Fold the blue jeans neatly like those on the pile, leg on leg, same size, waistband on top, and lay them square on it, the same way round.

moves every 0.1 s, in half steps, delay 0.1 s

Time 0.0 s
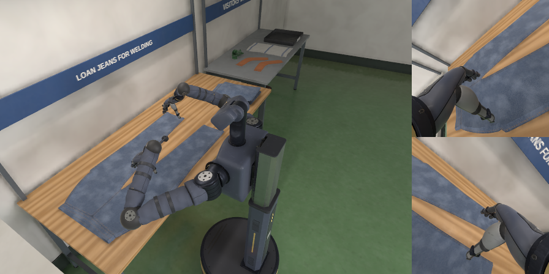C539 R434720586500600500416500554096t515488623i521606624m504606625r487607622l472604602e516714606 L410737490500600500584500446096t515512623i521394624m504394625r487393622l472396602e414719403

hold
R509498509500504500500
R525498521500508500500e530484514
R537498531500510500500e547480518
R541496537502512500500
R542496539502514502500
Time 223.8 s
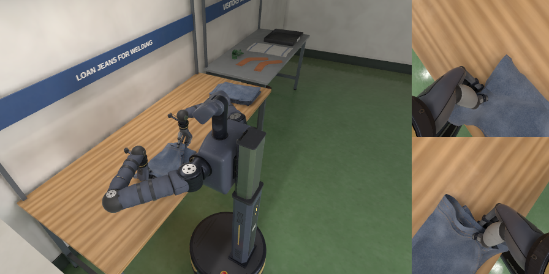C539 R443770569466577446541564565008t517528625i521552626m501551627r487549622l473549610e514726622 L405770508535577554541436565004t517469625i521449626m502451626r487452622l472451609e393713419

R500482502 L500482500
R500480500 L500480500
R502478500 L500480498
R502478500 L500478498
R502478502e500484502 L500476498
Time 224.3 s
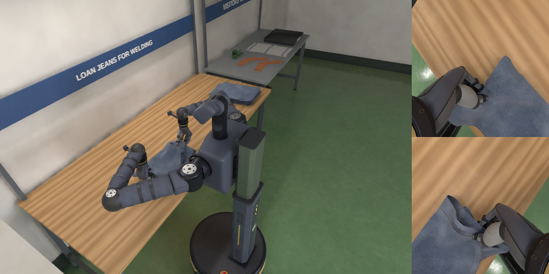C539 R443765569465577446541564565008t517528625i521552626m501551627r487549622l473549610e514724622 L405765508535577554541436565004t517469625i521449626m502451626r487452622l472451609e393711419

R502478500 L500476500
R500478502 L500478500
R500478500 L500480498
R502478500 L500480498
R502478500 L502480498
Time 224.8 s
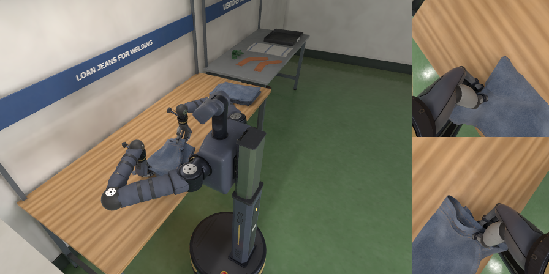C539 R443760569465577446541564565008t517528625i521552626m501551627r487549622l473549610e513721623 L405760508535577554541436565004t517469625i521449626m502451627r487452622l472451609e393709419

R502480502 L500480498
R502482502 L500482498
R502486502 L500484500
R500490500
hold
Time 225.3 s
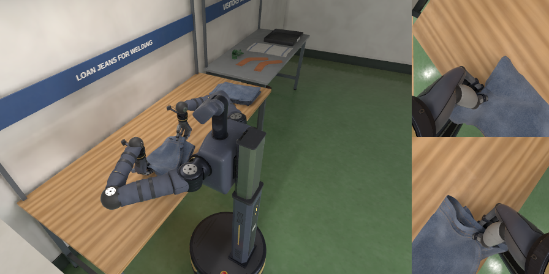C539 R443756569465577446541564565008t517528625i521552626m501551627r487549622l473549610e512719623 L405756508535577554541436565004t517469625i521449626m502451627r487452622l472451609e393707420

L500498498
hold
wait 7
R502490502e502490502 L502490498e500486498
R502474502e502474502 L502474498e500468500
R502458500e502460502 L500458498e500458500
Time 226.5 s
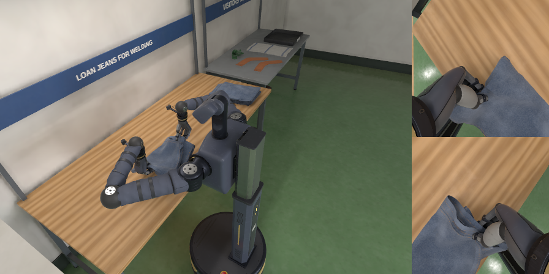C539 R443754569465577446541564565008t517528625i521552626m501551627r487549622l473549610e512717623 L405754508535577554541436565004t517469625i521449626m502451627r487452622l472451609e393704419

R504448499e502452500 L500448498e500454500
R502448500e500452500 L502446498e500452500
R502452502e502454500 L502452498e500452500
R502464502e502460500 L500464500e500460500
R502480500e502478500 L500482500e500480502
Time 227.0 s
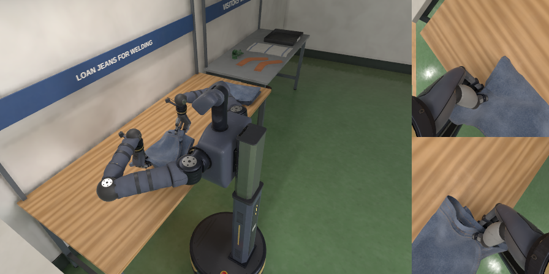C539 R443742569465577446541564565008t517528625i521552626m501551627r487549622l473549610e512705623 L405742508535577554541436565004t517469625i521449626m502451627r487452622l472451609e393692420

L500494498e500496502
R500498500 Le501496496
hold
hold
hold
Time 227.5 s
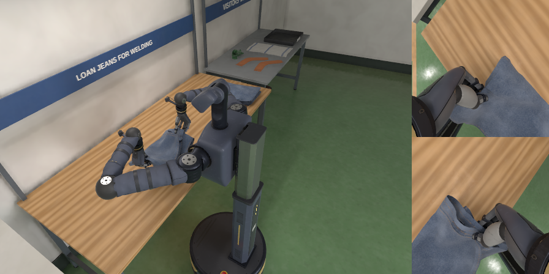C539 R443742569465577446541564565008t517528625i521552626m501551627r487549622l473549610e512704623 L405741508535577554541436564004t517469625i521449626m502451627r487452622l472451609e393691419

hold
hold
B500500501
B500500504
B499500511
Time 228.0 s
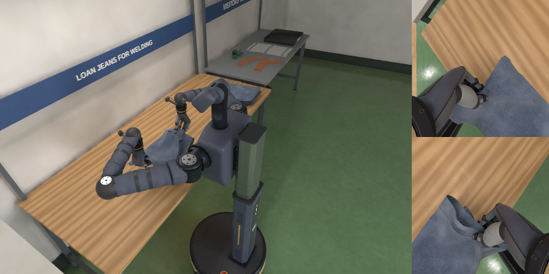C539 R443741569466577446541564565008t517528625i521552626m501551627r487549622l473549610e512704623 L405741508535577554541436565004t517469625i521449626m502451627r487452622l472451609e394691419

B498500519
B497500526
B496500533
B496500539
L501496496 B495500545
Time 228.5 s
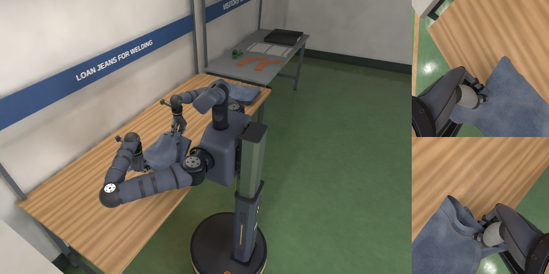C539 R436741560471577443534564569008t517528625i521552626m501551627r487549622l473549610e499704621 L404741495529577557534436569004t516469625i521449626m502451627r487452622l472451609e403691406

B494500551
Rt503543480 B494500557
R502496498 B493500562
B493500566
Lt504458480 B492500570
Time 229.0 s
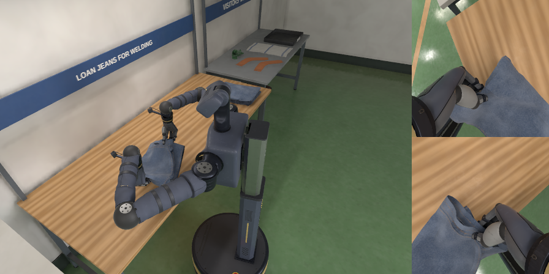C539 R425741539484577438519564574008t518528625i521552626m502550627r487548622l473549610e473704612 L408741469516577562519436574004t516469625i521449626m502451627r487452622l472451609e426691382

L502498498 B492499574
B491499578
L501498496500498500500 B491499581
R502498500 B491499583
B491499584
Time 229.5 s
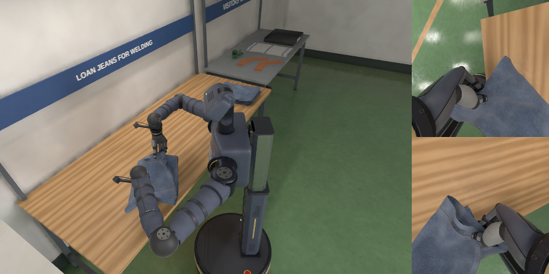C539 R418741509503577436496564577007t520529625i521552626m502550627r487548622l473549610e443704593 L422741437497577564496436576003t515469625i521449626m502451627r487452622l472451609e464691358

L502496500 B491499585
B491499585
R502496502 B490499585
B490499584
B491499583
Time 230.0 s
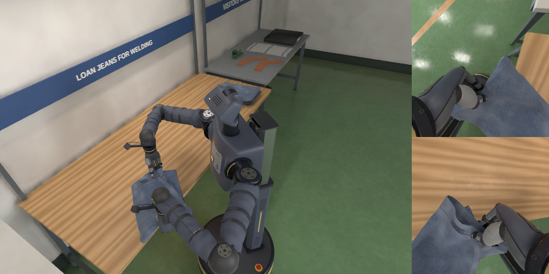C539 R420742475523577440473564572007t521529625i521552626m502549627r487548622l473549610e417704562 L447741408477577560472436571003t515468625i521449626m502451627r487452622l472451609e512691346

B492499581
B492499578
B492499575
B492499571
L502498502 B492499567
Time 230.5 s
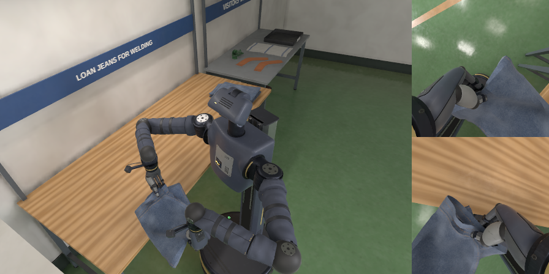C539 R432741446539577449453564561006t522530625i521553626m502549627r487548621l473549610e404704529 L476741389460577551453436560003t514468625i521449626m501451627r487452622l472451609e556691349

B493499562
B494499557
B495499552
B495499546
R499498504 B496500540
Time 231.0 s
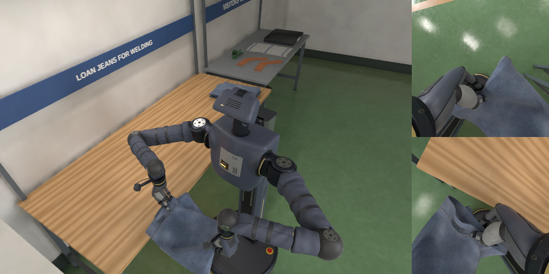C539 R445741428549577459442564550006t523530625i521553626m502549627r487548621l473549610e400704503 L500742382451577541441436549003t514468625i521449626m501450627r487452622l472451609e586691359

L500496502 B496500533
B497500527
B498500520
L500498500 B499500513
R496498503 L498498500500502500500 B499500507
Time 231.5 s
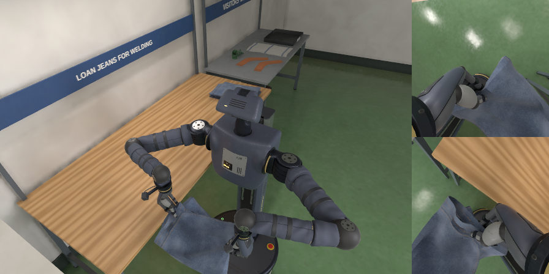C539 R452741421553577463437564544006t523530625i521553626m502548627r487548621l473549610e400704492 L511741380447577537437436544003t514468625i521449626m501450627r487452622l472451609e599691365

hold
hold
Rt497541481
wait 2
R500498502
R500498502 L500498502
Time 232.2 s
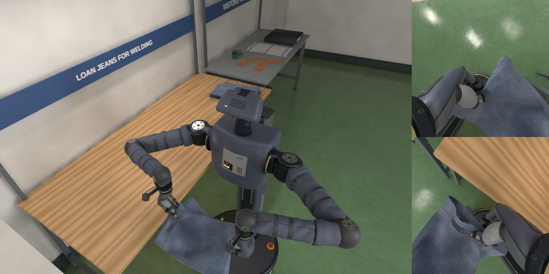C539 R452742421553577463437564544005t524530625i521553626m502549627r487548621l473549610e400704492 L511741380447577537437436544003t514468625i521449626m501450627r487452622l472451609e599691365

hold
B498500500
B494500500
B489500501
B485500500
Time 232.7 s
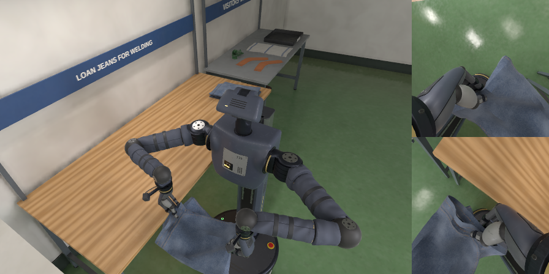C539 R453742422553577464437564544005t524530625i521553626m502549627r487548621l473549610e402704494 L512742382447577537437436544003t514468625i521449626m501450627r487452622l472451609e600691367

B480500500
B475500500
B471500500
B467500500
B462500500
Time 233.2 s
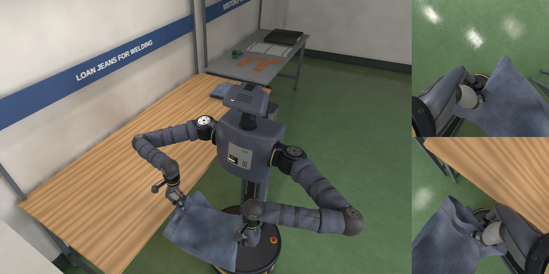C539 R461742434553577464437564543005t524530625i521553626m502549627r487548621l473549610e409704505 L520742393447577537437436543003t514468625i521449626m501450627r487452622l472451609e609691379

B458500501
B455500501
B451500502
B447500502
B444500502
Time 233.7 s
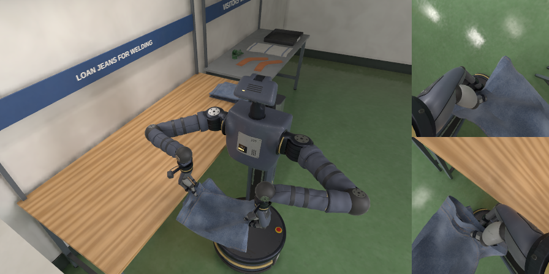C539 R476742454553577464437564543005t524530625i521553626m502549627r487548621l473549610e424704525 L535742414447577536437436543003t514468625i521449626m501450627r487452622l472451609e624691400

B441500502
B438500503
B435500503
B433500503
B431500503
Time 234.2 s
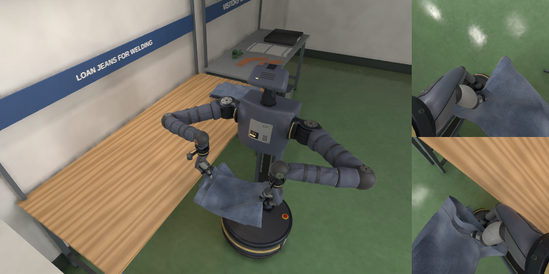C539 R495742482553577464436564543005t524530625i521553626m502549627r487548621l473549610e442704552 L555742442447577536436436543003t514468625i521449626m501450627r487452622l472451609e643691429

B429500503
B427500503
B426500503
B426500503
B425500503
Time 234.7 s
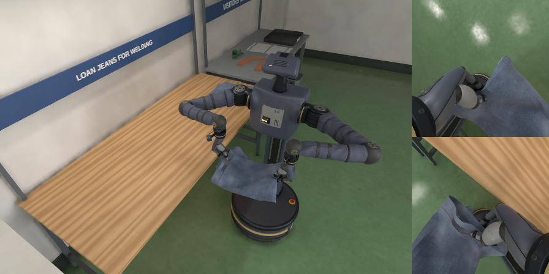C539 R517742514554577465436564542005t524530625i521553626m502548627r487548621l473549610e464704583 L578741475446577535436436542003t514468625i521449626m501450627r487452622l472451609e666691462

B424500503
L502498500 B423500503
B424500503
B424500503
B425500503
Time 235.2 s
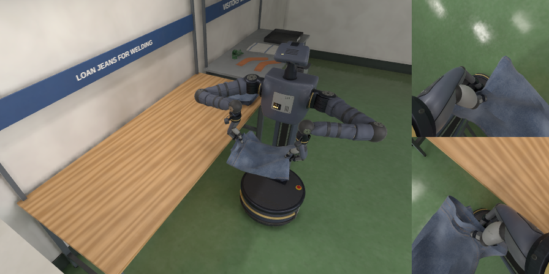C539 R540742548554577465435564541005t524530625i521553626m502548627r487548621l473549610e486704616 L601741509446577535436436541003t514468625i521449626m501450627r487452622l472451609e690691498

B426499503
B428499503
B429500502
B431500501
B433500502
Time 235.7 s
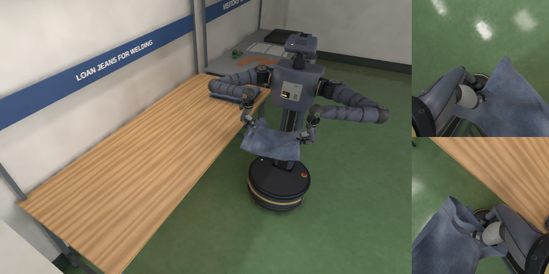C539 R562742580554577466435564541005t524531625i521553626m502548627r487548621l473549610e507704648 L623741542446577534435436541003t514468625i521449626m501450627r487452622l472451609e711691531

B435500503
B438500502
B441500503
B444500502
B447500502
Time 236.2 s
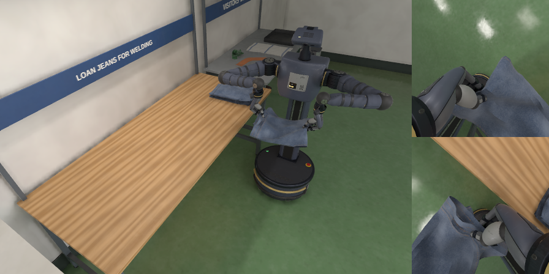C539 R580741607555577466435564540005t524531625i521553626m502548627r487548621l473549610e524704675 L641741570445577534435436540003t514468625i521449626m501450627r487452622l472451609e730691560

B451500502
B455500502
B458500502
B462500502
B467500501
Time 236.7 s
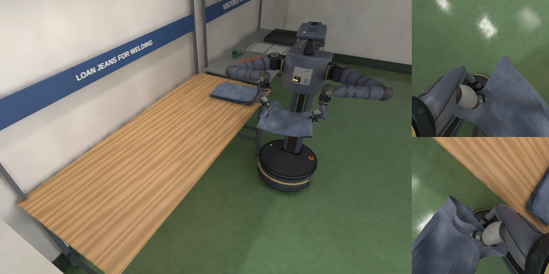C539 R592741627555577467434564540005t524531625i521553626m502548627r487548621l473549610e536704695 L654741590445577533435436540003t514468625i521449626m501450627r487452622l472451609e743691581

B471500501
B475500501
B480500501
B485500500
B489500500
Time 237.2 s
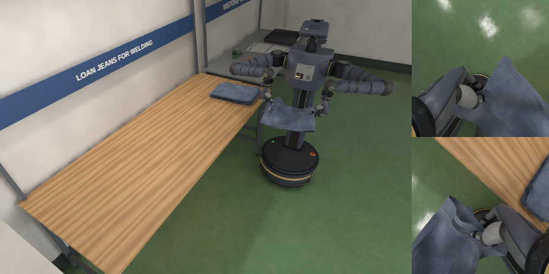C539 R599741638555577467434564539005t524531625i521553626m502548627r487548621l473549610e543704705 L661741601445577533434436540003t514468625i521449626m501450627r487452622l472451609e750691592

B494500500
B498500499
B500500493
B500500485
B500500475
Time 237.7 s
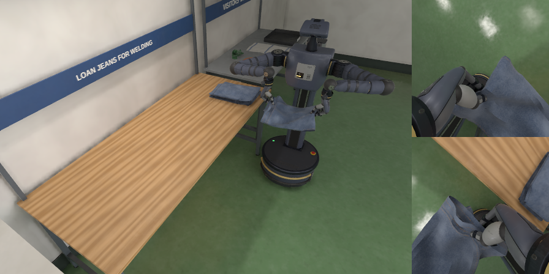C539 R598742640554577466435564541005t524531625i521553626m502548627r487548621l473549610e544704709 L659742602446576534435436541003t514468625i521449626m501450627r487452622l472451609e748691592

B500500465
R497498504 L498496502 B500500456
B500500449
B500500443
B500500437
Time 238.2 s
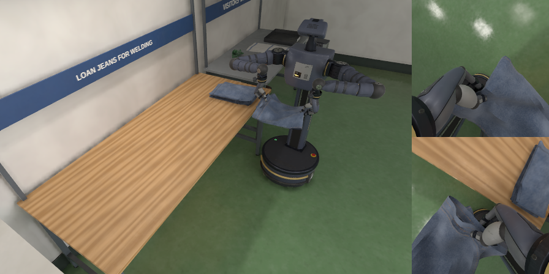C539 R587742655548577457443564551005t523530625i521553627m502549627r487548621l473549610e545704732 L641741608452577543443436551003t514468625i521449626m501450627r487452622l472451609e726691582

B500500431
L500498502 B500500426
R499498504 L500498502 B500500422
B500500419
B500500418
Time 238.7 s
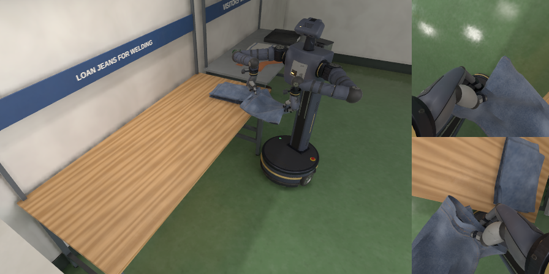C539 R574742684534577446459564565006t522530625i521553626m502549627r487548621l473549610e555704769 L613742623466577555459436565003t515468625i521449626m501450627r487452622l472451609e688691575

B500500418
R502496502 B500500418
B500500419
B500500422
B500500426
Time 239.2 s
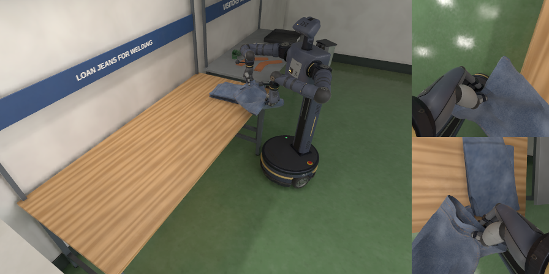C539 R570742717517577438480564574006t521530625i521553626m502549627r487548621l473549610e577704804 L589742648484577562480436574003t516468625i521449626m501451627r487452622l472451609e646691579

B500500431
B500500437
Rt500542480 B500500444
B500500451
B500500458
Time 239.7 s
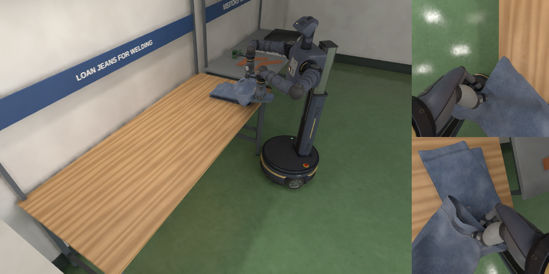C539 R574742742502577436497564577007t520530625i521553627m502550627r487548622l473549610e601704825 L576742670498577564498436577003t516468625i521449626m501451627r487452622l472451609e616691590

B500500466
L501498496 B500500475
R502498498 B500500485
L503498496
R500498498
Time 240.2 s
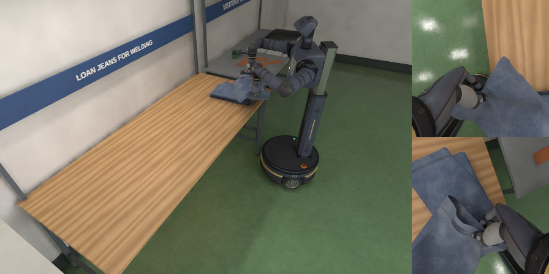C539 R577742750497577436504564577007t520530625i521553627m502550627r487548622l473549610e610704831 L573742679504577564504436577003t516468625i521449626m501451627r487452622l472451609e607691596

hold
hold
hold
R502498502
R502498500 L502498500
hold
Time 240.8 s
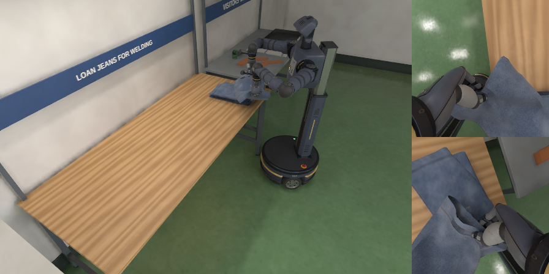C539 R576742750497577436504564577007t520530625i521553627m502550627r487548622l473549610e609705831 L573742678503577564504436577003t516468625i521449626m501451627r487452622l472451609e607691595

hold
R500498502
hold
Li497524488
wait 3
B501500502
B505500514
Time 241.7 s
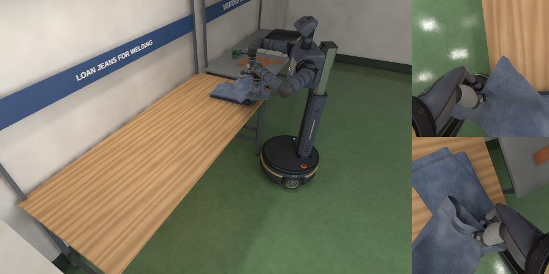C539 R576742749497577436503564577007t520530625i521553627m502550627r487548622l473549610e609705831 L573742678503577564504436577003t517468625i522449626m501451627r487452622l472451609e607692595

B510500532
R497498496 L497500494 B514501545
B514501545
B510500533
hold
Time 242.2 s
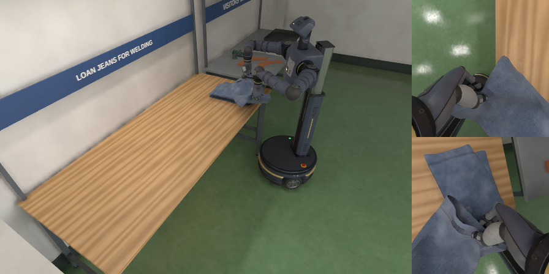C539 R565742734506577436493564577007t520530625i521553627m502550627r487548622l473549610e588705820 L572742663495576564493435576003t516468625i522449626m501451627r487452622l472451609e618692586

R508496511 L507494507
hold
hold
hold
hold
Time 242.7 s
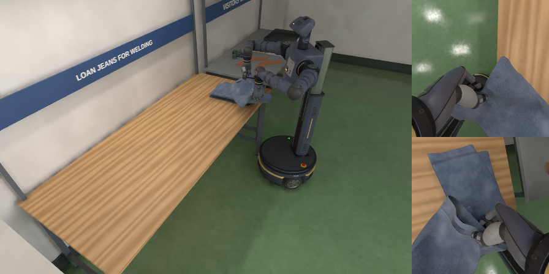C539 R566742735506577436493564576007t520530625i521553627m502550627r487548622l473549610e588705820 L573742664495577564493436576003t516468625i522449626m501451627r487452622l472451609e618692586

hold
hold
hold
hold
L500500498
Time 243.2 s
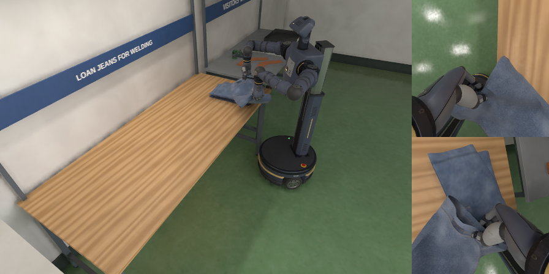C539 R566742735506577436493564576007t520530625i521553627m502550627r487548622l473549610e588705820 L573742664495577564493436576003t516468625i522449626m501451627r487452622l472451609e618692586

R502498500
hold
hold
hold
hold
R495498507500496500500 L503498506500496500500
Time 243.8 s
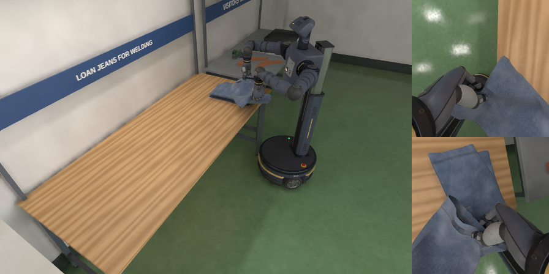C539 R566742735506577436493564576007t520530625i521553627m502550627r487548622l473549610e588705820 L573742664495577564493436576003t516468625i522449626m501451627r487452622l472451609e618692586

R490498513500494500500 L506498511500492500500
R486498518498494500500 L506498515500492500500
R484496518498492500500 L506496517500492500500
R484496518500492500500 L507496519500492500500
R483498521500492500500 L507498521500492500500
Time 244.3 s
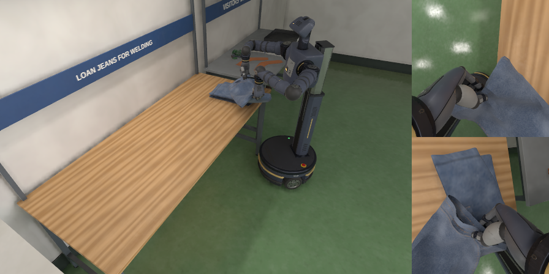C539 R563742738510576436488565575006t520530625i521553627m502550627r487548622l473549610e590705822 L574742668491577564488436576003t516468625i522449626m501451627r487452622l472451609e615691588

R479498523500490500500 L505498524500490500500
R477498523500488500500 L506498527500488500500
R477496523500488500500 L508498531500488500500
R475498526500488502500 L508498531500488500500
R473498528500488502500 L508498533500488500500
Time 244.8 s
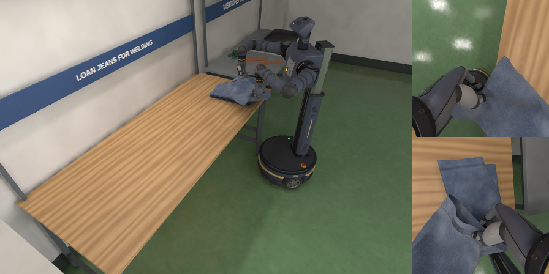C539 R557742744517576438481565574006t521530625i521553627m502550627r487548622l473549610e592704824 L575742675484577562481436574003t516468625i522449626m501451627r487452622l472451609e609691593

R473498528500488500500 L509496535500486500500
R473498528500486500500 L509498539500486500500
R471498528500486500500 L509498539500486500500
R469498528500486500500 L510498541500484500500
R469498528500484502500 L510498541500484500500e470486534
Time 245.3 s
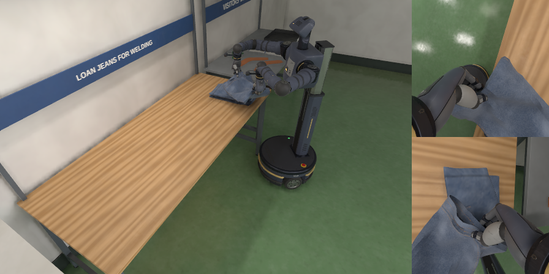C539 R550742751525576440472565571006t521530625i521553627m502550627r487548621l473549610e593704825 L577742685476577559471436571003t516468625i522449626m501451627r487452622l472451609e600690602

R469498528500484502500 L508500543500484500500
R469498528500484500500 L508500545500484500500
R469500526500484500500 L508500547502484500500
R469500526500484502500 L508500547502484500500
R469500526500484502500 L508500547500482500500
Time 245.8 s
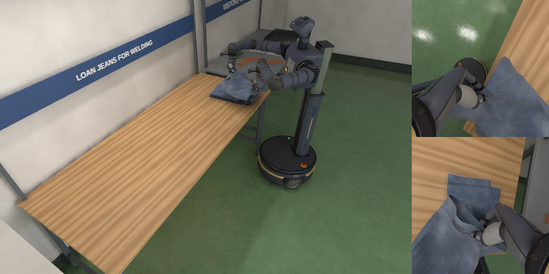C539 R542743759533576445461565566006t522531625i521554627m502550627r487548621l473549610e592704825 L578743698467577555461436566003t515468625i522449626m501451627r487452622l472451609e592688614

R469500526500484500500 L509500549500482500500
R471500526500484500500 L507502550500484500500
R471502524500484502500 L507502550500484500500
R471502522500484502500 L506502548500484500500
R473502522500484500500 L506502548500484502500
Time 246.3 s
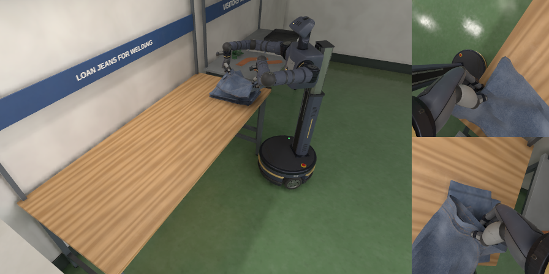C539 R534744766541577450451564559006t523531625i521554627m502549627r487548621l473549610e590704823 L579744711459577549451436559003t515468625i522449626m501450627r487452622l472451609e585687629

R475502522500484500500 L506502548500484500500
R475502522500486502500 L504502548502486500500
R476502519500486502500 L504504546502486500500
R478504517500486500500 L504504544500486500500
R478504517500486500500 L504504542500486500500
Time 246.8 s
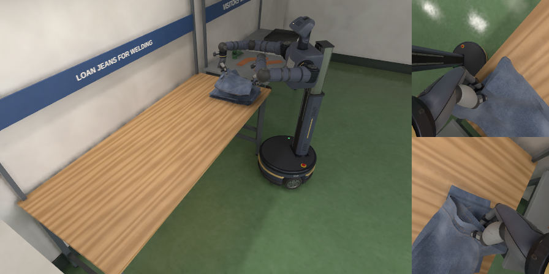C539 R527745772548576457443565551005t523531625i521554627m502549627r487548621l473549610e588704820 L580745724453577543443436552003t515468625i522449626m501450627r487452622l472451609e581687643

R480502517500488502500 L503504540500488500500
R482502515500488502500 L503504538500488500500
R484502514500490500500 L503504536502488500500
R483502512500490500500 L503504534502490500500
R485502510500490502500 L502504530500492500500
